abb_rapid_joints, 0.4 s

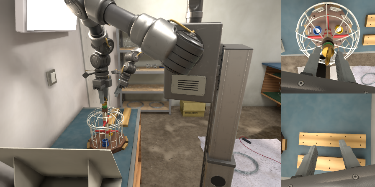R joints 91 50 -117 112 -38 -22 -67, 548 -276 1020, 42 24 -87, 49 -87 0, 44. L joints 119 -4 -133 106 -40 17 -164, 466 38 1106, 0 0 -100, -1 -100 0, 31. Torso joints 898. Base. Camera 22 800 1451, 29 -90 -34, -95 -30 -1
T_ROB_R: MoveAbsJ [90.8,50.5,-117.1,112.2,-38.1,-22.4,-67.3], vmax, fine, tool0;
T_ROB_R: g_MoveTo 44.3;
T_ROB_L: MoveAbsJ [119.3,-3.8,-132.7,106.4,-40.3,17.2,-164.1], vmax, fine, tool0;
T_ROB_L: g_MoveTo 30.7;
Set_torso [897.5];
Set_base [0.0,0.0,0.0];

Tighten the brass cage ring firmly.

T_ROB_L: MoveAbsJ [119.2,-3.7,-132.5,106.4,-40.6,17.1,-162.4], vmax, fine, tool0;
T_ROB_L: g_MoveTo 44.5;
Set_base [-0.1,0.0,0.0];
